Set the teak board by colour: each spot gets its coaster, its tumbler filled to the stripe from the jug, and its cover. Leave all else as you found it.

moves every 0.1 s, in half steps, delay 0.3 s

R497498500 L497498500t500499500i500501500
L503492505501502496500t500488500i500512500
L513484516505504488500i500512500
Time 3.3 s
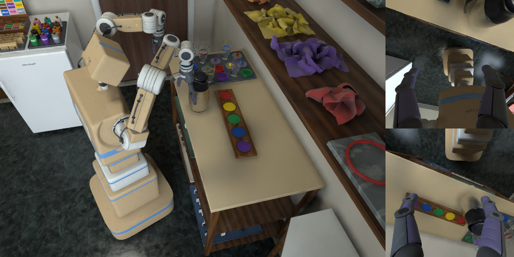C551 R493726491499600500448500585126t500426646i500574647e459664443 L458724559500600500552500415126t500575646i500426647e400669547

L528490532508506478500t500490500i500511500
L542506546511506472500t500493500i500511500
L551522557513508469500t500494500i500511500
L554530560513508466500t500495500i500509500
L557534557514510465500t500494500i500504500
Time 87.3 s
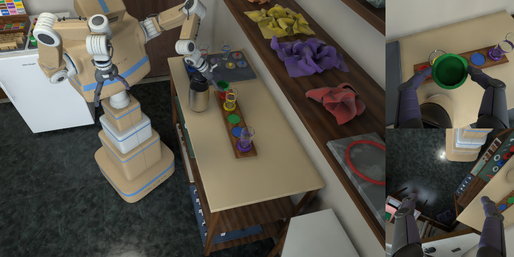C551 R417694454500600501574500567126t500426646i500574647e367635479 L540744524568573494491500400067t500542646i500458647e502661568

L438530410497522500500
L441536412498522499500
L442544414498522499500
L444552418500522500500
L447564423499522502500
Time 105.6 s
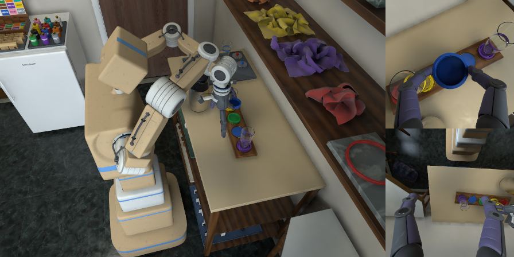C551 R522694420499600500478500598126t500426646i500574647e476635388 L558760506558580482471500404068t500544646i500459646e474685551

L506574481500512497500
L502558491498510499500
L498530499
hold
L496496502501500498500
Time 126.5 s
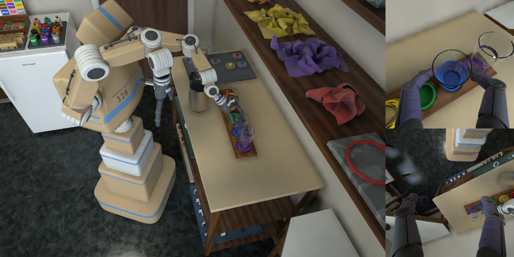C551 R471694433500600501531500595126t500426646i500574647e415635429 L566770488571566475469498405057t500542646i500467646e497701553

L497498500t500495500i500507499
Lt500501500i500499500
Lt500503500i500497500
Lt500505500i500496500
Lt500512500i500484500
Lt500508500
Lt500502500i500490500
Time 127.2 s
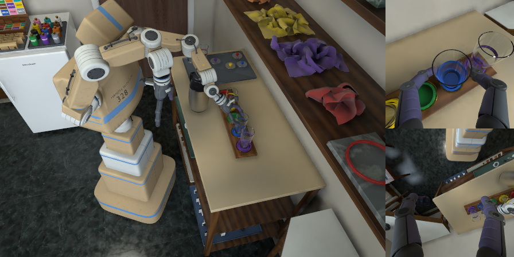C551 R471694433500600501531500595126t500426646i500574647e415635429 L566770488571566475469498405063t500544646i500465646e497701553

hold
hold
L497492500t500499500
L497468500t500499500
L496442507
L498424533500494503500
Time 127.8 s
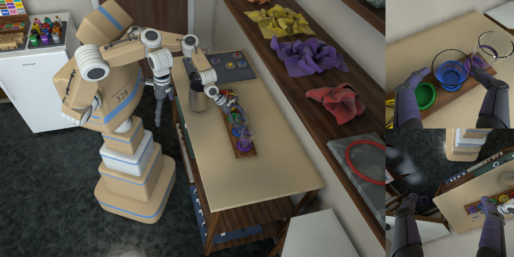C551 R471694433500600501531500595126t500426646i500574647e415635429 L566770488571566475469498405084t500551646i500451646e497701553

L498424564502488507500
L497442590503484508500
L497460608503484508500
L499476618503484508500
L498484619502484507500
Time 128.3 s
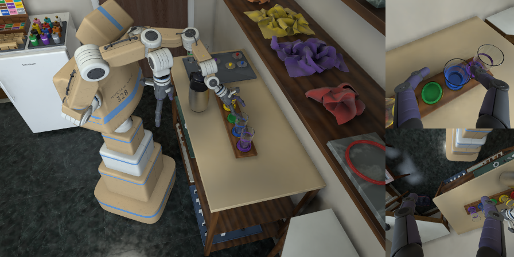C551 R471694433500600501531499595126t500426646i500574647e415635429 L566757494571567478472498404083t500550646i500451646e498692559

L498488619502482507500
L496492618503484508500e487488573
L496494618503484508500e484490571
L497494616502484507500e482492567
L496496618501482508500e478500568
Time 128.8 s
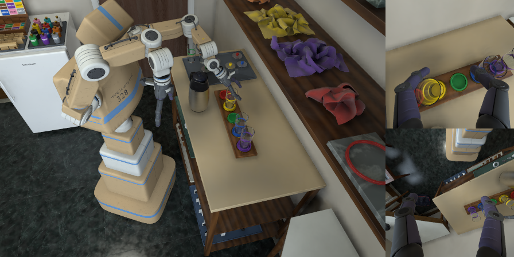C551 R471694433500600501531500595126t500426646i500574647e415635429 L565751523569572489486498401083t500550646i500451646e497687580

L496498618501484508500e478502563
L497498614502484507500e475506560
L497498616502484507500e472506557
L496498615501484508500
L496500615501484508500
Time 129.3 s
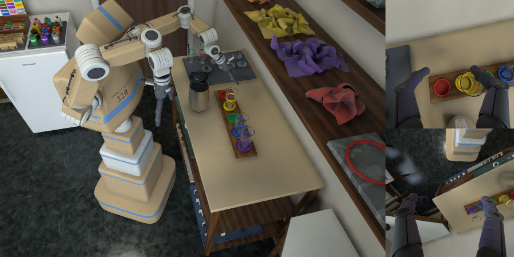C551 R471694433500600501531500595126t500426646i500574647e415635429 L565751554564576499500498400083t500550646i500451646e491685599

L497498614501484508500
L497498616500484506500
L497498616500484506500
L496500615499484507500
L497500614499484507500
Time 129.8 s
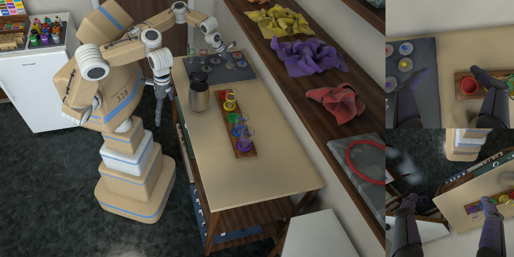C551 R471694433500600501531500595126t500426646i500574647e415635429 L564752585558581508514499401083t500550646i500451646e483687613

L497498605500484506500
L497496587500488506500
L496496566502490504500
L497496531
hold
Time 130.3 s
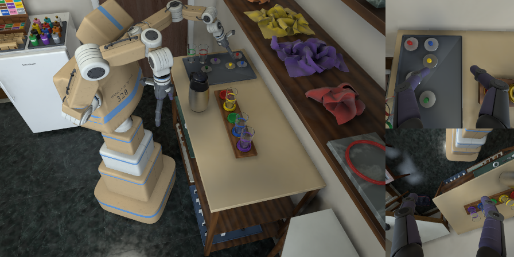C551 R471694433500600501531500595126t500426646i500574647e416635429 L564752614552584514528499404083t500550646i500451646e477690621

hold
hold
hold
hold
hold
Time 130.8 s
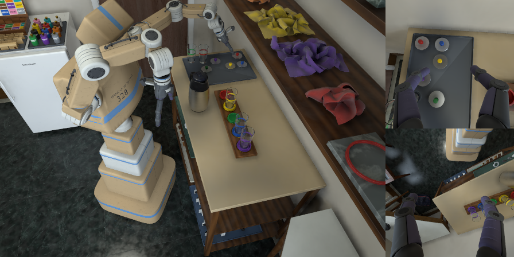C551 R471694433500600501531500595126t500426646i500574647e415635429 L563753623549585517532500405083t500550646i500451646e476690622

L498496496
hold
hold
hold
B501499503
B504495513
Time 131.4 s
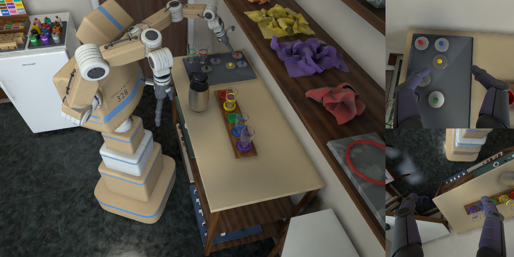C551 R471694433500600501531500595126t500426646i500574647e416635429 L564753623549585517532501405083t500550646i500451646e477690621

B509488527
B514482542
L497494495500500500500 B519477554
B523473564
B526469572
B527468577
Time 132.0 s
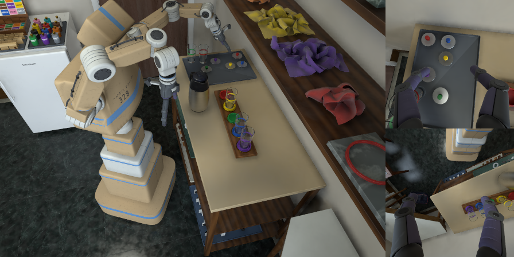C551 R478694434500600500525500597126t500426646i500574647e423635425 L557753630548585520539501408083t500550646i500451646e470689621

L497496497 B527468577
B527469575
B524472568
B522474563
B517479550
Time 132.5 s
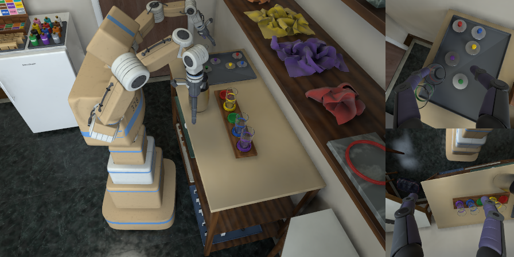C551 R502694438499600500499500600126t500426646i500574647e451635416 L528752647541585532561500421083t500550646i500451646e446690618

B513484538
B508490523
hold
hold
hold
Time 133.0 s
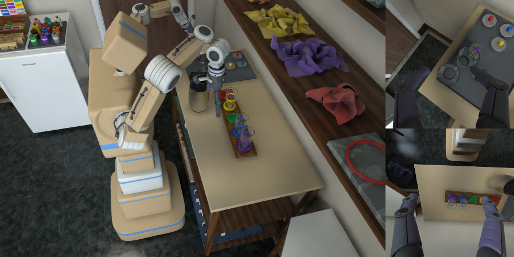C551 R520694446499600500479500598126t500426646i500574647e474635414 L503752656534585540576500434083t500550646i500451646e429690611

hold
hold
R500500494
hold
hold
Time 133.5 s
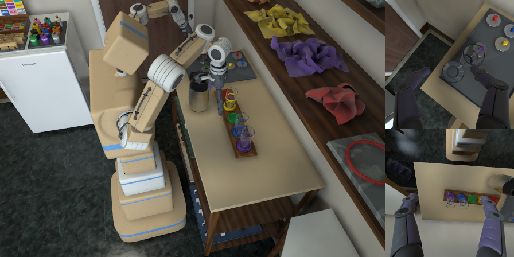C551 R521694447499600500477500597126t500426646i500574647e476635414 L501752657533585540577500436083t500550646i500451646e428690610

L500518494
L502540491500502500500
L502546491
L502538491
L501522493
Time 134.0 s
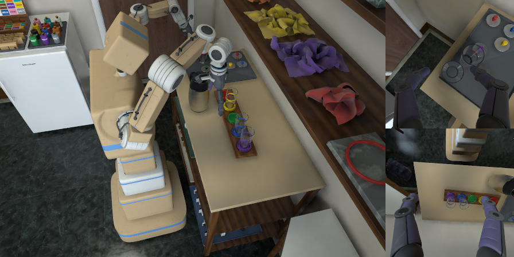C551 R521694446499600500477500597126t500426646i500574647e476635414 L502754657533585540577500436083t500550646i500451646e428690610

hold
hold
hold
hold
L497510497501500498500
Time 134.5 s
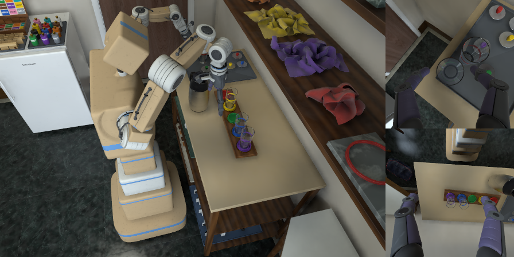C551 R522694446499600500477500597126t500426646i500574647e476635414 L502763655533585540576500435083t500550646i500451646e429693610

L495526496
L495540496
L498542496
L498536496500502497500
L498526496
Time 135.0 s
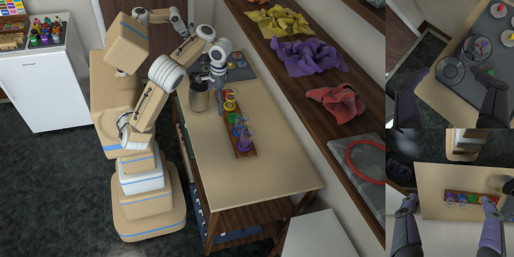C551 R521694446499600500477500597126t500426646i500574647e476635414 L502767655534585540576500435083t500550646i500451646e428695610

L497512497
L497502497500500500500
hold
hold
Lt500495500i500506500
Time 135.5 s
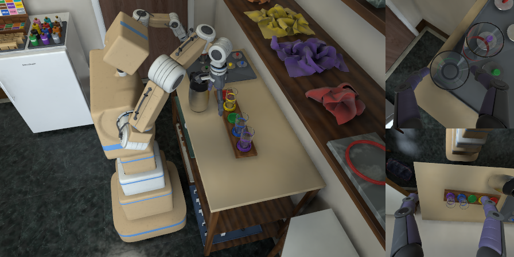C551 R521694446499600500477500597126t500426646i500574647e476635414 L502775655535585540576500435083t500550646i500451646e428698611

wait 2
Lt500498500i500505500
Li500505500
Lt500504500i500505500
Li500505500
Li500505500
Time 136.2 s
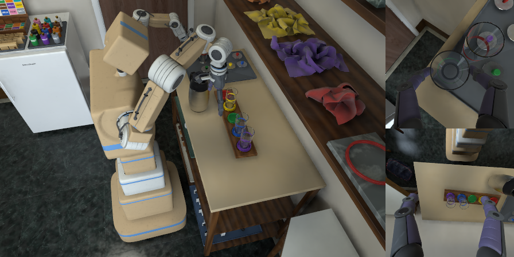C551 R522694446499600500477500597126t500426646i500574647e476635414 L502775655535585540576500435071t500545646i500458646e428698611

Lt500499500i500501500
Lt500493500i500506499
Lt500487500i500515498
Lt500483498i500523495
Lt500485498i500522495
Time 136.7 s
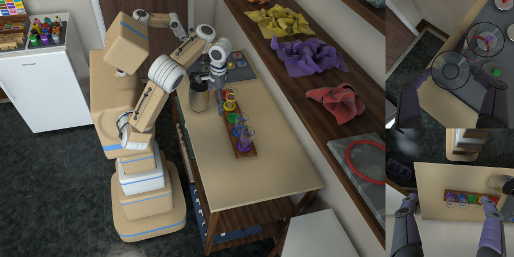C551 R521694446499600500477500597126t500426646i500574647e476635414 L502775655535585540576500435069t500548646i500462646e428698611

Lt500481497i500525494
L500480497t500481497i500526493
L498454496
L498422496
L497394497
